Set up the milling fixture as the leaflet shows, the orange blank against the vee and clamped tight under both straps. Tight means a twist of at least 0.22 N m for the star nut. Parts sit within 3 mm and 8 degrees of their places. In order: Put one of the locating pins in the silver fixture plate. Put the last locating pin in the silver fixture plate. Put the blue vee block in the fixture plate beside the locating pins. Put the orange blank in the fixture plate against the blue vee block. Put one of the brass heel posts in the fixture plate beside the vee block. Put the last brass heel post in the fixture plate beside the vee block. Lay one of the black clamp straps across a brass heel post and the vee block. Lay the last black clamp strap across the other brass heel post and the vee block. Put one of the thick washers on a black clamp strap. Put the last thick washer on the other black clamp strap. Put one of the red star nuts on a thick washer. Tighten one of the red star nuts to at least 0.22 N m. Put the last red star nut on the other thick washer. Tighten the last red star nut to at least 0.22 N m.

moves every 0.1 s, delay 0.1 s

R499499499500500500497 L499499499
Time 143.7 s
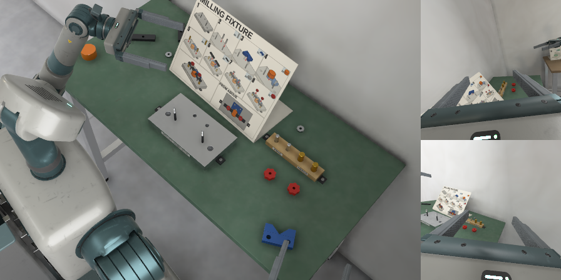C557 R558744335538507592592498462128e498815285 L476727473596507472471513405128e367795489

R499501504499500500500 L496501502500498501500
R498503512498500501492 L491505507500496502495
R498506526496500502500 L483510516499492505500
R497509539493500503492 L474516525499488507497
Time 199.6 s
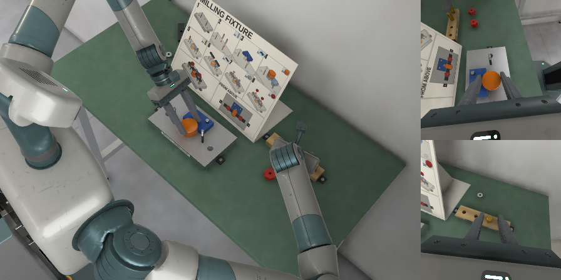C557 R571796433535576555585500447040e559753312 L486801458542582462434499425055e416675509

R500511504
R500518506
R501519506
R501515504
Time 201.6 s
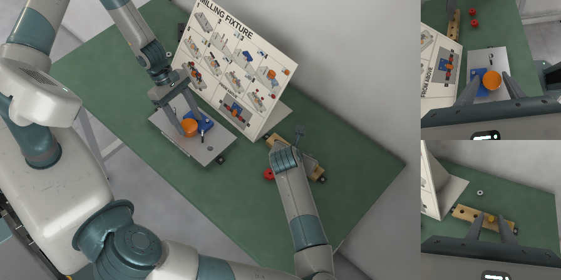C557 R572804436535576555585500447040e557757314 L486800459543582463434500425067e406682514

L485461509500497500506e459484501
R499501500 L474462518499493499500e443484501
R499500500500500500460 L461469528499488499504e430488500
L452478537499484499500e419495498
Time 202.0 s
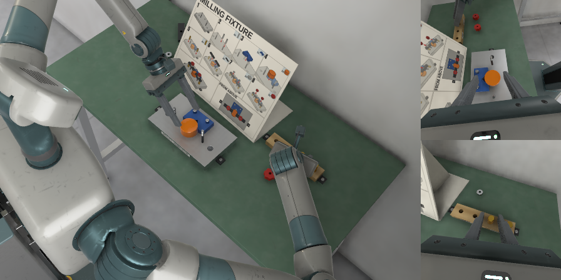C557 R572806436535576555585500447040e557758315 L481789463545582465438500422078e390676514

L447484541500482499506e411503495
L445488543500481499500
L446490543500480499505
L453492538500483499500
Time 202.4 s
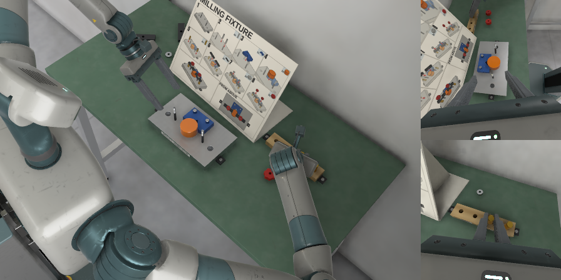C557 R572806436535576555585500447017e557758315 L464783477552581474454501411089e359678512

L461494530500486500500
L468495526500488500500e437539482
L471495523500489501505e437557480
L476495519500491500500e449555481
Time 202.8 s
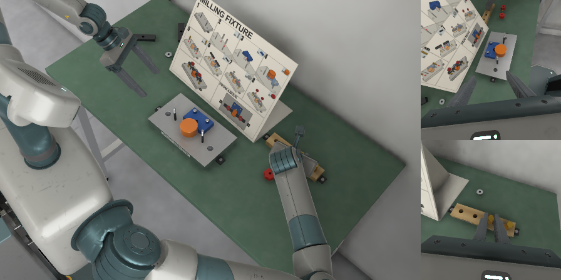C557 R572806436535576555585500447017e557758315 L451781487557580482469501405094e334692506

L481496514500494500500
L486497511501495500500e483511490
L488498509501496501500
L487498508501496501500
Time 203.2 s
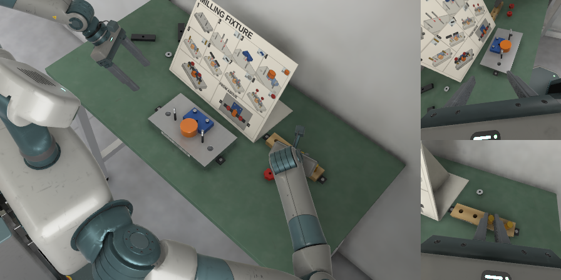C557 R572806436535576555584499446017e557758315 L446780492558580486476501403093e325699501

L487497508500496500500
L487497509500496500500
L487497509500496500500
L487497509500496500500
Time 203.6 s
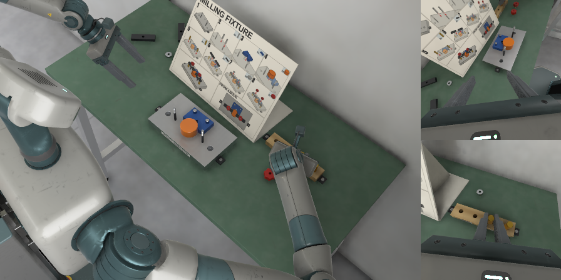C557 R572806436535576555585500447017e557758315 L442780495559580489481501402093e325689499

L485496511500495500505
L474494521500490499500
L462492534500486499508
L454492547500482499500
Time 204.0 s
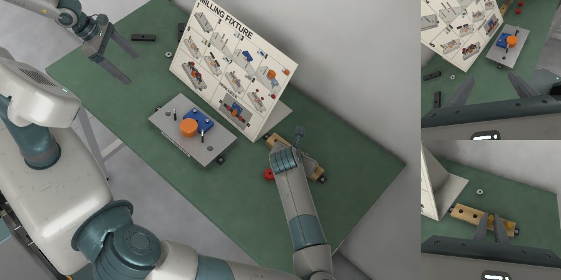C557 R572806436535576555585500447017e557758315 L436779500560580493488501401105e323679494

L455493555500481499504
L465497563500482498500
L478501567500484498503
L496507567500488498500
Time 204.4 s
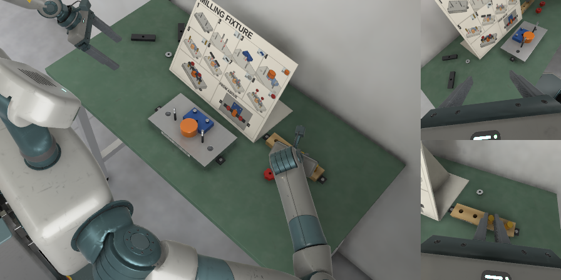C557 R572806436535576555585500447017e557758315 L424777518561579505508500400112e316677488

L513511565
L529515559501497499500
L539517553501500499500
L543518546501501499500
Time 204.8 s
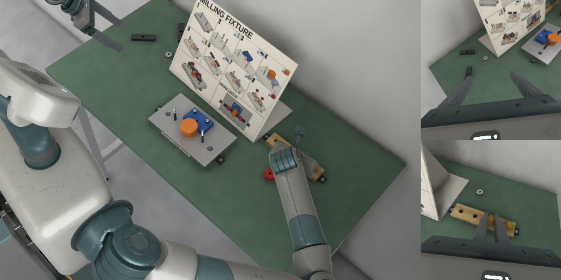C557 R572806436535576555584500447017e557758315 L428781539562578509515499401112e320694497

L544517541501502499500
L546518540501502499500
L549518540501503499500
L553519541501504499500
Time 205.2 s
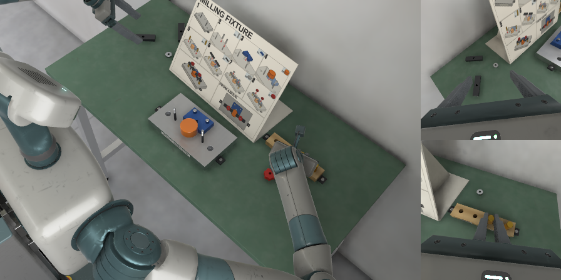C557 R572806436535576555584499447017e557758315 L442787553564577507512499401112e330729503

L555519540501504499500
L556519540501504499500
L554519539501504500500
L548522533502503500500
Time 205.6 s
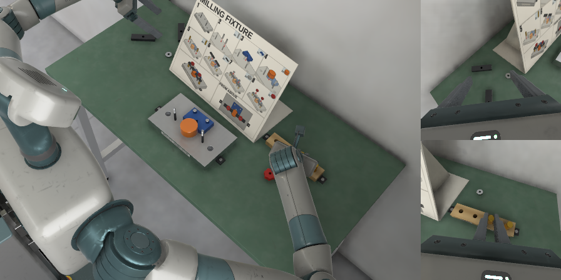C557 R572806436535576555584499447017e557758315 L460793566565576504507499400112e354749509

L539526525502503500500
L527527514
R499499499501500500500 L517524507
L508516502
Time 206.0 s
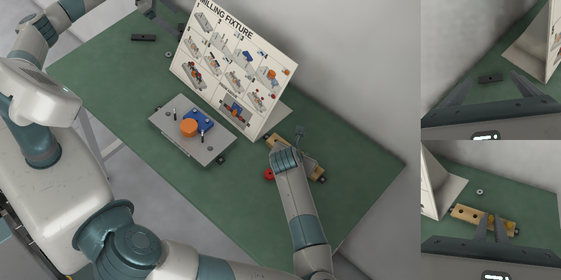C557 R572806436535576555585500447017e557758315 L472802574565576502503499400112e371754510

hold
hold
L500500499
hold
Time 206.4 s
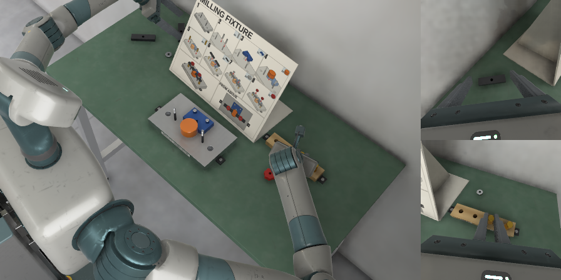C557 R572806436535576555584500446017e557758314 L474805574565576502504500400112e371755510

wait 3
L500498499
L500497498
hold
hold
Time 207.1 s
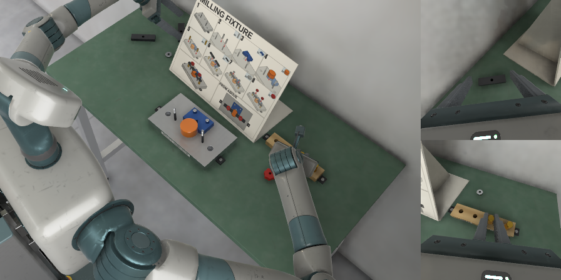C557 R572806436535576555584500446017e557758314 L474805574565576503504500400112e372755510

hold
R499490499 L500499499
R499480499
R500464500
R499452500e510477506
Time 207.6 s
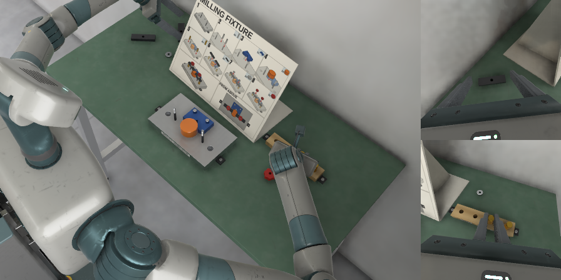C557 R572803436535576555584500446017e558756315 L474805574565576503504500400112e372755510

R498444500500499500500e512471507
R493440501500497500500
R480444506500493500500
R465451512500488500500
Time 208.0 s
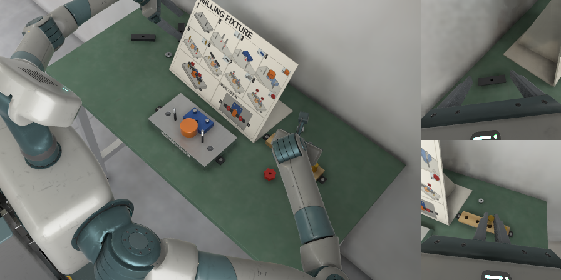C557 R571786437534576556585500448017e561747317 L474805574565576503504500400112e372755510

R449463519500482500500
R438473524500478500500
R432482526500475501500e501492529
R429486527500474501500e500494531
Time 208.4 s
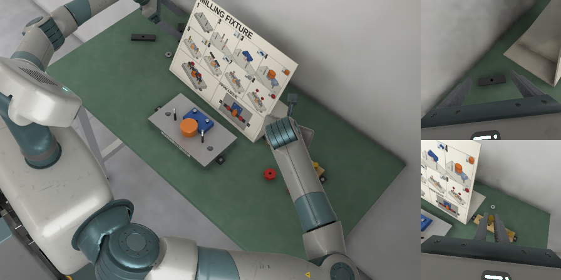C557 R555774444523576561594500465017e563743324 L474805574565576503504500400112e372755510

R429488526500474501500e498495534
R427490526500474501500e496497538
R427493526500474500500e495498539
R427497525501474500500
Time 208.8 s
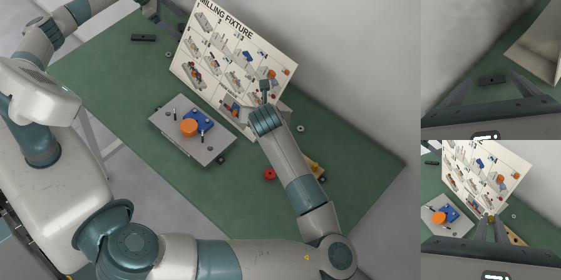C557 R532770453504576565600500493017e562742336 L474805574565576503504500400112e372755510

R428500525501474501500
R428503524501474501500
R428506524500474501500
R428510524500474500500
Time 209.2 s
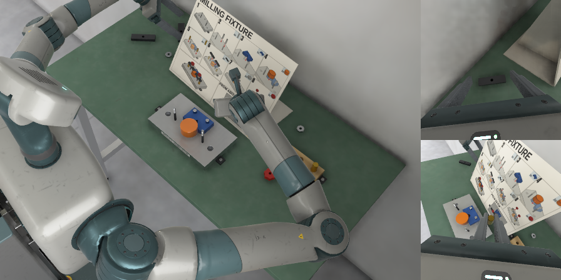C557 R509771462485576563598500522017e558743350 L474805574565576503504500400112e372755510

R429513523500474500500
R430515523501474500500
R430516522501474500500
R432517521501475501500
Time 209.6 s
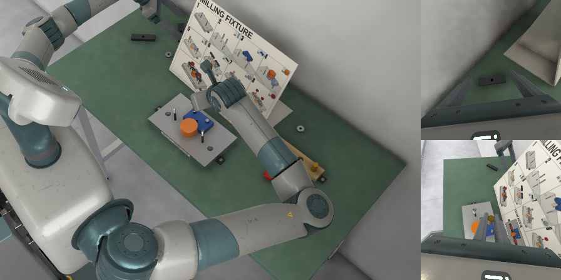C557 R486776470468576556587500549017e551746365 L474805574565576503504500400112e372755510

R440522518500478500500
R451527514500482500500
R467531509500488500500
R481533504501493500500
